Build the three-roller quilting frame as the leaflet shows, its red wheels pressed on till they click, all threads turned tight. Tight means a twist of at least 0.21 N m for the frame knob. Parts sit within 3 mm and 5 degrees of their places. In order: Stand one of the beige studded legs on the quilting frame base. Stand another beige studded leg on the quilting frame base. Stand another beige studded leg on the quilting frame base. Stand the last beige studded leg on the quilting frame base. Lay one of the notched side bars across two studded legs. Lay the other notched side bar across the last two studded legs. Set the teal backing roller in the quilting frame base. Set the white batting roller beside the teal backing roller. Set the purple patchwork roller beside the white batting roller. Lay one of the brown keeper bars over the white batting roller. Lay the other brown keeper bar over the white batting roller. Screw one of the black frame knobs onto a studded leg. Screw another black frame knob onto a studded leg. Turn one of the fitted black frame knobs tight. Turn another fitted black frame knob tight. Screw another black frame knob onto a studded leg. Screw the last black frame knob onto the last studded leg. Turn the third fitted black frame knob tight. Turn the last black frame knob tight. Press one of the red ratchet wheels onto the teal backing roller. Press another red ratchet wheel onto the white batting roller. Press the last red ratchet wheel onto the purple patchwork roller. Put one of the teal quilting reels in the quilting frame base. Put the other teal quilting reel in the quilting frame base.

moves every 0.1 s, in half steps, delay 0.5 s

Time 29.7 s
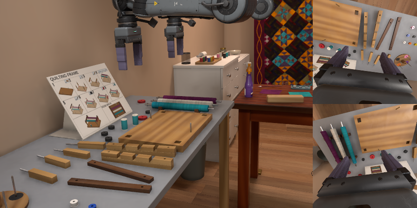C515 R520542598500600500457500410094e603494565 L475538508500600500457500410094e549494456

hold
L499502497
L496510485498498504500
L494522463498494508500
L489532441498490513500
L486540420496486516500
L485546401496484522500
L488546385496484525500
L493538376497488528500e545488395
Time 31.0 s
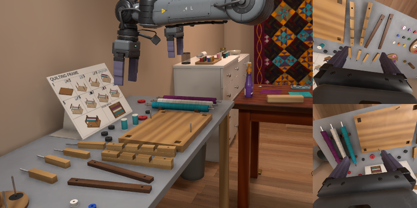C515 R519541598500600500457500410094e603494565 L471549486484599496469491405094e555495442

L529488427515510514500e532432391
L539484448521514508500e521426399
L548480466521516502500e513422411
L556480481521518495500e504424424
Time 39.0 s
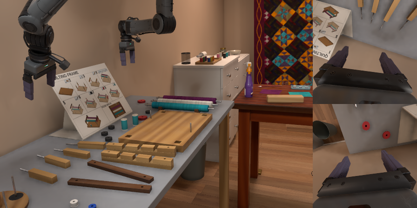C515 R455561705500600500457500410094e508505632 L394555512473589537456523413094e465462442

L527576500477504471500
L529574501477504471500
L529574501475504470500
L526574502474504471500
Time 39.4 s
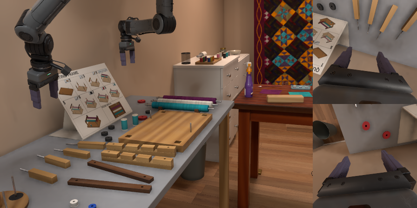C515 R455561705500600500457500410094e509505632 L398567512487596526457519412067e458467445

L526572502476506472500
L526568502476504472500
L523564503478504473500
L519548503483504480500
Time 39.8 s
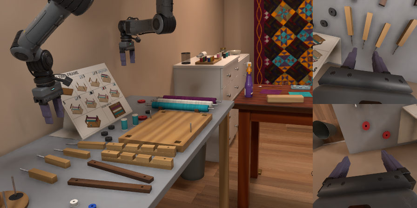C515 R455561705500600500457500410094e509505632 L404585512509599508457511410046e447480457

L513532500488502488500
L506518496493500492500
hold
R500500500
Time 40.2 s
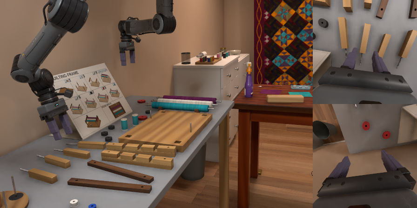C515 R455561705500600500457500410094e509505632 L409600512530595488456503410046e436492476

hold
hold
hold
L500520500
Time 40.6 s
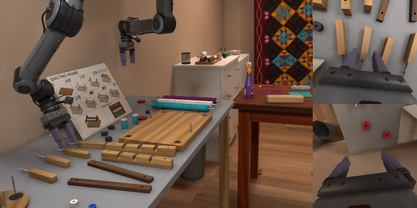C515 R455561705500600500457500410094e509505632 L412607512538590481455500411046e430495489

L500538500
L501540503
L500532500
L498518499
hold
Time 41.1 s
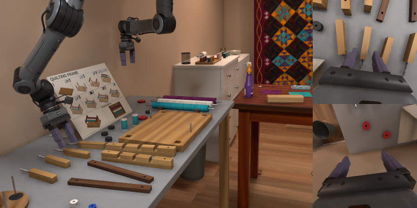C515 R455561705500600500457500410094e508505632 L412607512538590481455500411046e430495489

hold
hold
L500500500499500502460
L500500500499500502460
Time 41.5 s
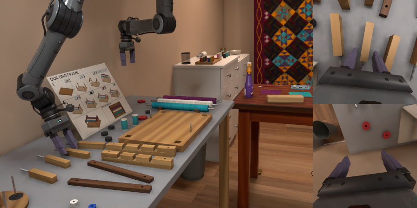C515 R455561705500600500457500410094e509505632 L412615512538590481455500411046e428496495

L500500500500500500460
hold
hold
L500500500500500500466
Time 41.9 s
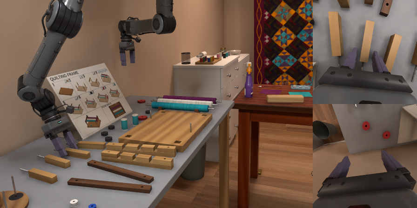C515 R455561705500600500457500410094e509505632 L411615512538590481455500411046e427496496

hold
hold
hold
hold
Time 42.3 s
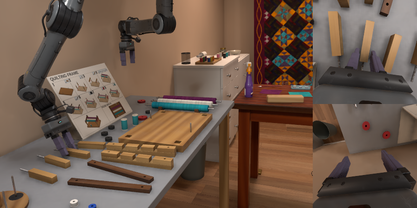C515 R455561705500600500457500410094e508505632 L411615512538591480455500411026e428496496

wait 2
L505478507502500501500
L513456515506504501500
L526450529515512505500
L539448546525518508500
L550450556527520509500
L550452561529520510500
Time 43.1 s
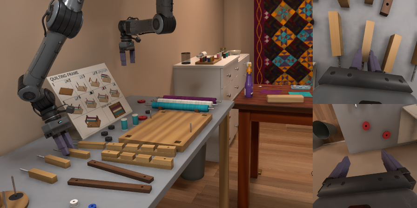C515 R455561705500600500457500410094e508505632 L412615512538591481455500411021e428496496

L551452563531522509500
L552452562530522508500
L550452561529520510500
L550452561529520510500
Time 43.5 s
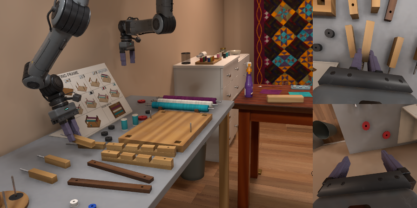C515 R455561705500600500457500410094e508505632 L418603520531594490446509416021e436495483

L550454561529522510500
L551456563529522510500
L553458564529520510500
L553462564530520511500
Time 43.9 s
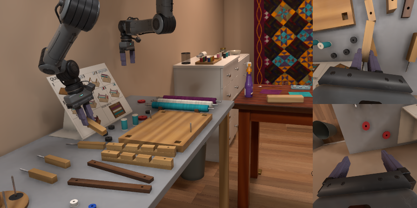C515 R455561705500600500457500410094e508505632 L430592533524597506432522430021e446491472

L554466563530520511500
L556470563529520510500
L556476566528522512500
L557480569528522512500
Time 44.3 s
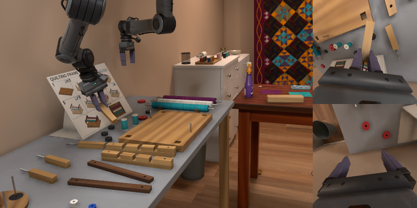C515 R455561705500600500457500410094e508505632 L441582547520595524420530448021e452487464

L557482569529520510500
L560486568529520510500
L560490568529520510500
L562494569529520510500
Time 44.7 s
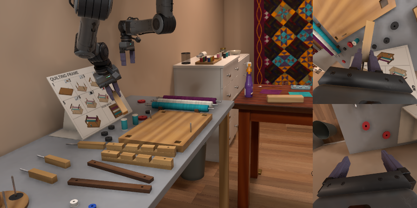C515 R455561705500600500457500410094e508505632 L454575561518589542411533469021e458485461

L565496572528520512500
L570498575526520511500
L570502575527520509500
L566506573529520510500
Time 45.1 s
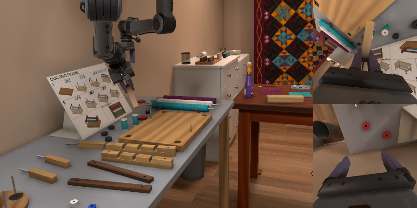C515 R455561705500600500457500410094e509505632 L468572576520580557405530491021e464488464

L561512566529522510500
L555518556529522510500
L542524546526520511500
L536530536526520511500
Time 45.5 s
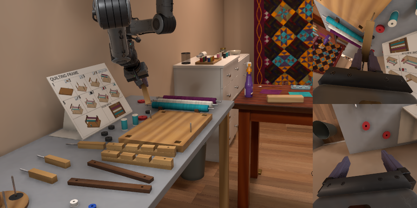C515 R455561705500600500457500410094e509505632 L483571592524568570403522512021e469492472

L527538527522518509500
L516544517515512505500
L507540508508506502500
L504528502
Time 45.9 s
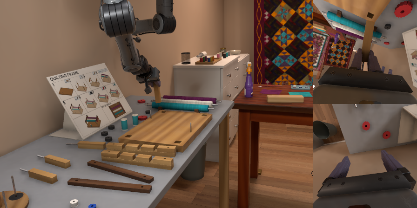C515 R455561705500600500457500410094e509505632 L496575606532553579406510531021e471498484

L501518498
L500510500
hold
hold
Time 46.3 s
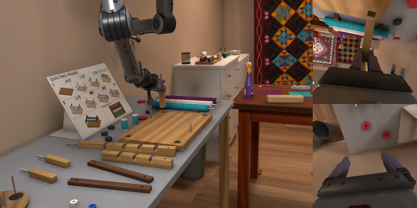C515 R455561705500600500457500410094e509505632 L502583611538542582409500542021e468503497

hold
L500502500
L497504501
L497506501
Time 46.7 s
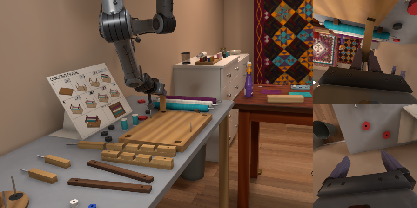C515 R455561705500600500457500410094e509505632 L502587611539542582410500543021e467503501

L499508502
L502510501
L500510500
L500510500
L500510500
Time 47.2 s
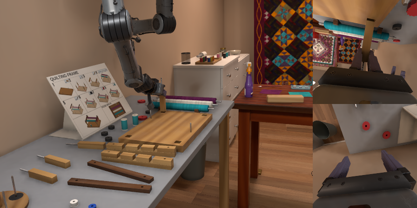C515 R455561705500600500457500410094e508505632 L501587611538542582410500543021e467504501

L500512500
L501512498
L500510500
L500510500
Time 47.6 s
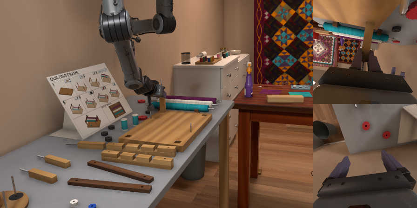C515 R455561705500600500457500410094e509505632 L501590612538542582410500543021e467504503

L500510500
hold
hold
L498504499500502500525
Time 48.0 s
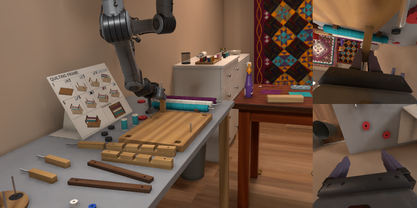C515 R455561705500600500457500410094e509505632 L502592611538542582409499543021e467504505

hold
hold
hold
hold
L502498501
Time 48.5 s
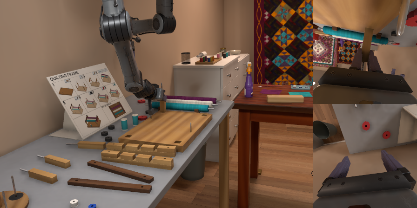C515 R455561705500600500457500410094e509505632 L502593612539542582410500543021e467504507

hold
hold
hold
L492490480
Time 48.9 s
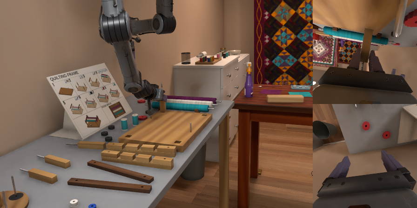C515 R455561705500600500457500410094e509505632 L501594611539542582410500543035e466504508

L484480461498498499500
L474478449495494497500
L471478454491492496500
L473488464484486492500
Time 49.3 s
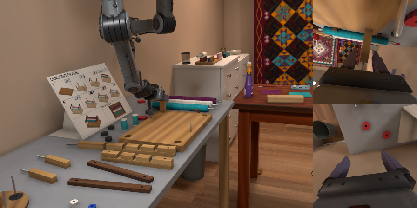C515 R455561705500600500457500410094e508505632 L501594612539542582410500543046e466504507

L472498471479480489500
L468502471475478488500
L461502467475478488500
L455504460475478488500
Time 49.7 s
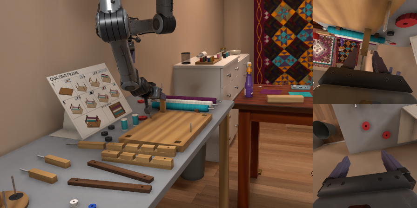C515 R455561705500600500457500410094e508505632 L497590603537544581409502541046e465503497

L452504454475478488500
L445504448475478488500
L441504444475478488500
L442504446475478488500
